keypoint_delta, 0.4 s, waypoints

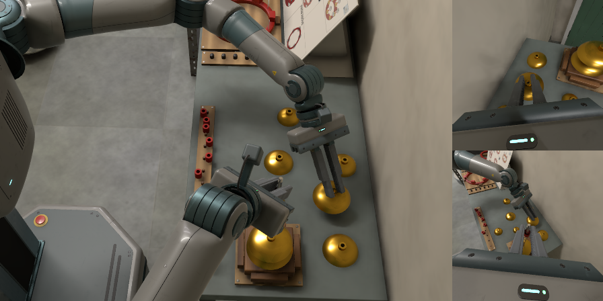R 94 826 475, 42 71 57, 80 0 -60, 16. L 249 1061 606, 31 71 -63, -90 0 -44, 17. Base. Camera 1134, 0 83 56, 100 0 0

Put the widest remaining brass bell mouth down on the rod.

R499609499505499497496499504 L487432500488501499480501488 B500500500
